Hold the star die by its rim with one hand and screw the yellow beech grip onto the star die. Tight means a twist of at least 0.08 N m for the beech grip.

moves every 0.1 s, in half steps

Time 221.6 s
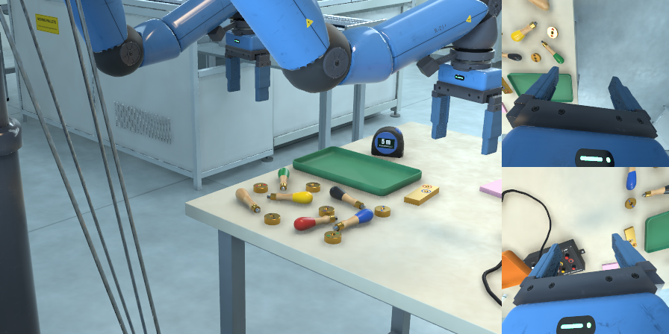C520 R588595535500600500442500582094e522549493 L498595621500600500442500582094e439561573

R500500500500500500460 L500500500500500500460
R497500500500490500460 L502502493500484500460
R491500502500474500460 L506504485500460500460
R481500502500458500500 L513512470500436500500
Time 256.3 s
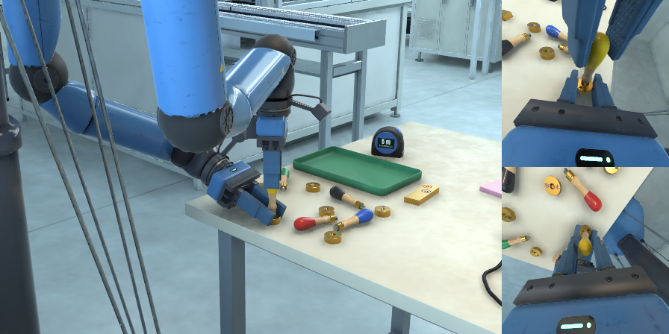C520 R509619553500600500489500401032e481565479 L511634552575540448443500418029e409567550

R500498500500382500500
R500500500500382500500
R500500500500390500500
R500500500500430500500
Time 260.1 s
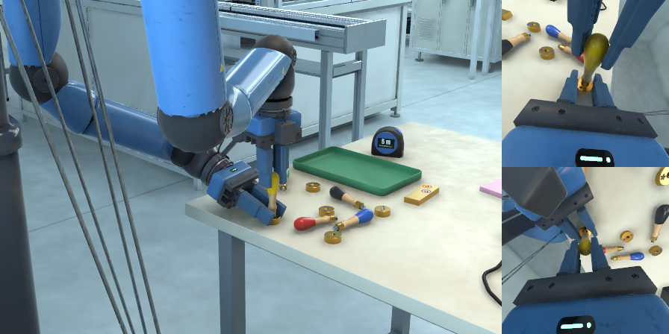C520 R509619553500600500587500549023e481565478 L511634552575541448443499418029e409567550

R500500500500618500500
R500500500498592501500
R500500500498544501500
R500500500500512500500
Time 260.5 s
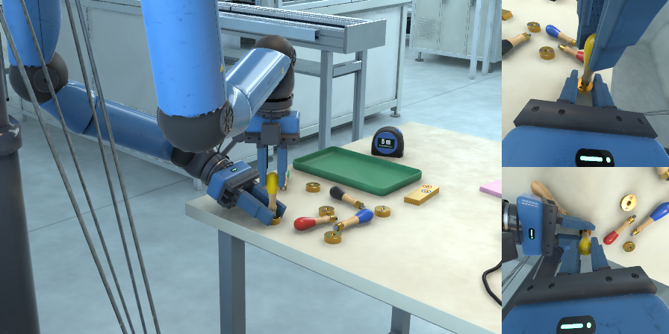C520 R509619553500600500599500487023e481565479 L511635552575541448443499418029e409567550

hold
hold
R500500500500500500510
R500500500500500500509
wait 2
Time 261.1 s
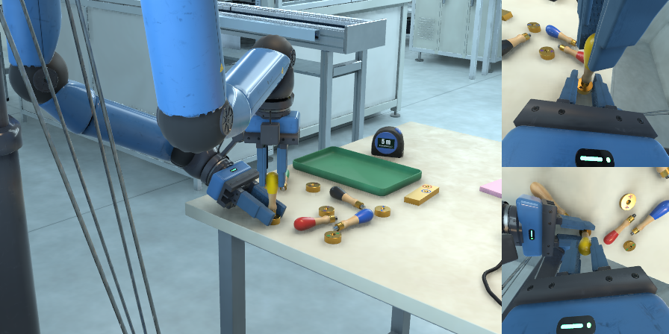C520 R509619553500600500599500486024e481565479 L511635552575541448443499418029e409567550

hold
hold
R500500500500472500500
R500500500500424500500
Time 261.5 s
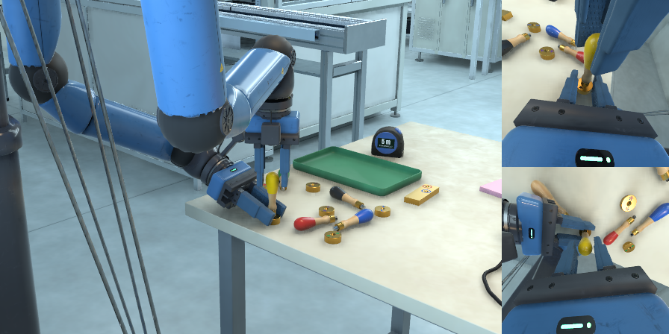C520 R509619553500600500600500495033e481565479 L511635552575541448443500418029e409567550

R500498500500394500500
R500498500500384500500
R499500498498382501500
R499500498498382501500
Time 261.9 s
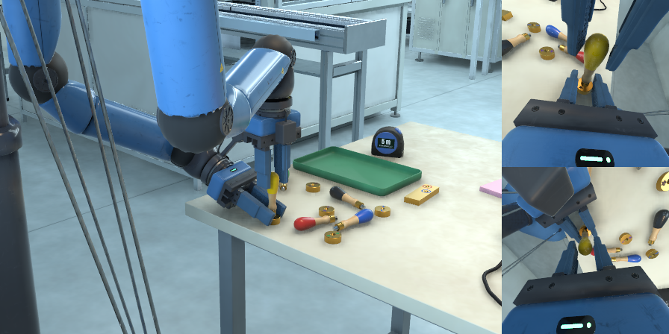C520 R509619553500600500570500571032e481565479 L511635552575541448443500418029e409567550

R500500500500382500500
R501500502500382500500
R500500500500382500500
R500498500500382500500
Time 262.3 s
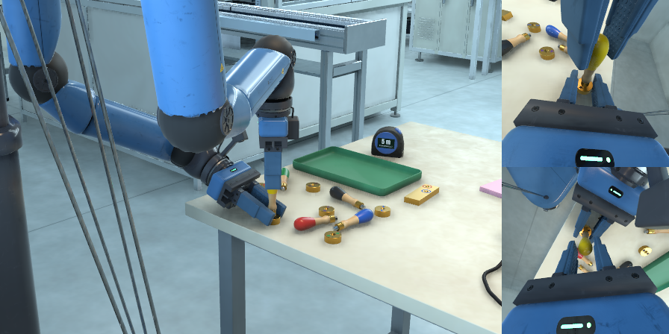C520 R509619553500600500488500599032e481565479 L511635552575541448443500418029e409567550

R500498500500382500500
R500500500500382500500
R500500500500382500500
R500500500500382500500
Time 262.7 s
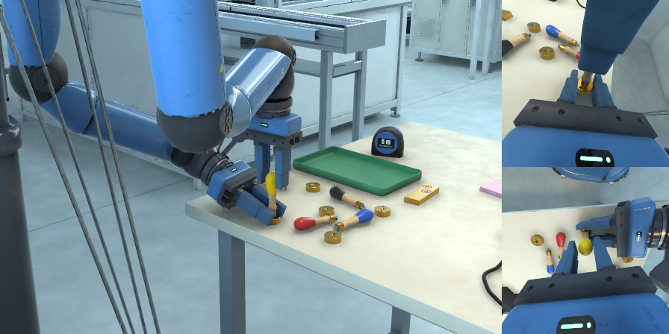C520 R509619553500600500415500553032e481565478 L511635552575541448443500418029e409567550

R500500500500382500500
R499500498500382500500
R499500498500382500500
R500500500499382498500
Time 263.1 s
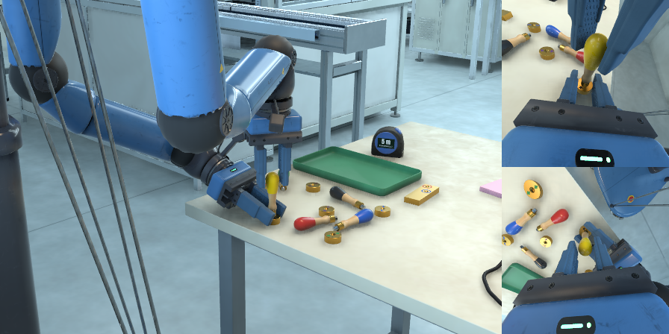C520 R509619553500600500403500477032e481566478 L511635552575541448443500418029e409567550

R500500500499382498500
R500498500500382500500
R500498500500382500500
R500500500500380500500
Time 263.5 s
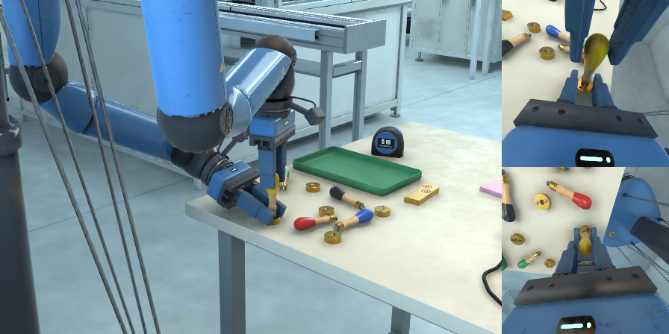C520 R509619553500600500467500406032e481565479 L511635552575541448443500418029e409567550

R500500500500382500500
R500500500500382500500
R500498500500382500500
R500498500500382500500
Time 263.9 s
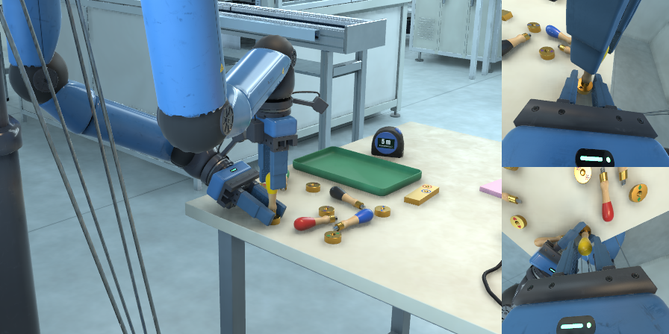C520 R509619553500600500553500415032e481565479 L511635552575541448443500418029e409567550

R500500500500408500500
R500500500500456500500
hold
hold
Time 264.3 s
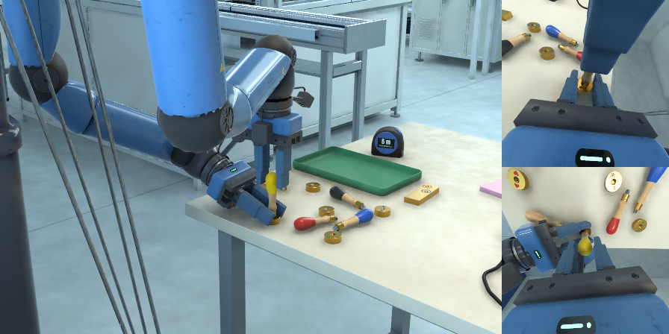C520 R509619553500600500583500445032e481565479 L511635552575541448443500418029e409567550

hold
R500500500500500500468
hold
hold
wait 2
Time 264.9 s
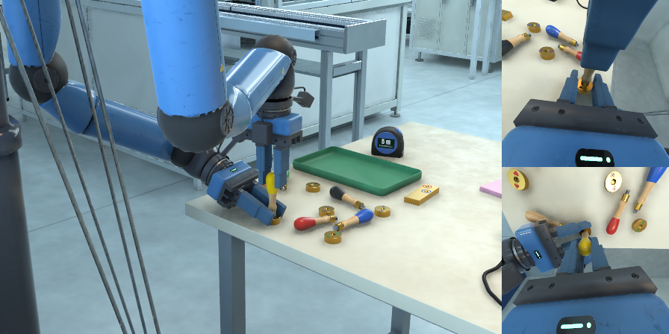C520 R509619553500600500583500445023e481565479 L511634552575541448443500418029e409567550

hold
R500500500500528500500
R500500500500574500500
R500500500500606500500
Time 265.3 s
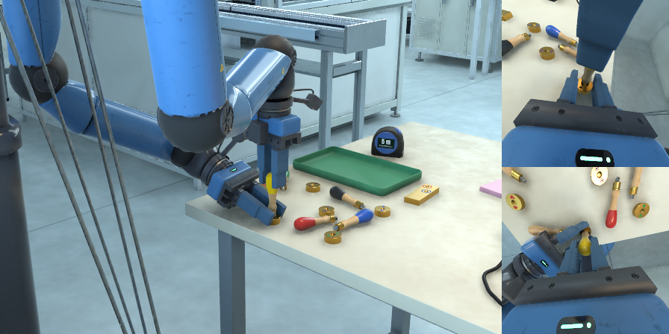C520 R509619553500600500558500419023e481565479 L511634552575541448443500418029e409567550

R500500500500616500500
R500500500500620500500
R500500500500620500500
R500500500500618500500
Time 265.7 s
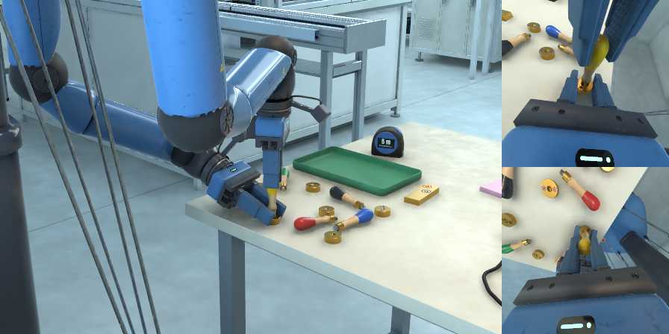C520 R509619553499600500472500404023e481565479 L511634552575540448443500418029e409567550

R500500500500618500500
R500500500499618498500
R500500500499618498500
R500500500500618500500
